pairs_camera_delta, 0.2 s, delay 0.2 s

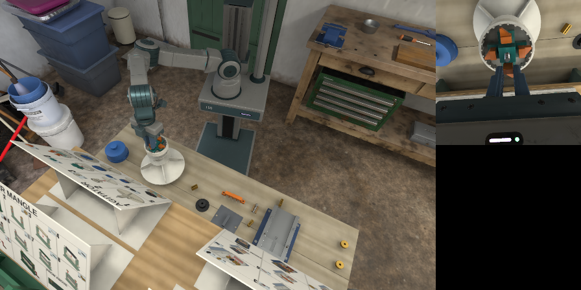R -257 -4 919, -8 67 74, 87 40 -28, 15. Camera 956, 2 -59 -81

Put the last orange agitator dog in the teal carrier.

position x=+0 y=+5 z=+6 rotation rx=-0.3 ry=+0.1 rz=+0.3 grip=-15
